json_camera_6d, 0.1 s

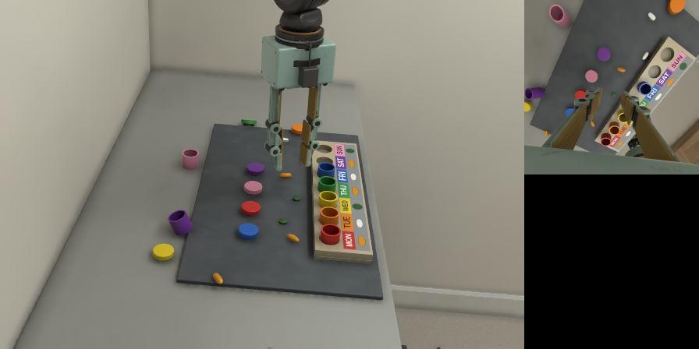R 59 -40 1296, -4 87 50, 93 -15 33, 50. Base. Camera 766, 7 -84 -54
{"arm": {"position": [0.059, -0.040, 1.296], "rotation": [-0.359, -0.474, 0.804, 0.932, -0.150, 0.329], "gripper": 0.050}, "base": [0.000, 0.000, 0.000]}

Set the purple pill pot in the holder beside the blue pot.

{"arm": {"position": [0.027, -0.032, 1.277], "rotation": [-0.502, -0.419, 0.756, 0.864, -0.224, 0.450], "gripper": 0.050}, "base": [0.000, 0.000, 0.000]}
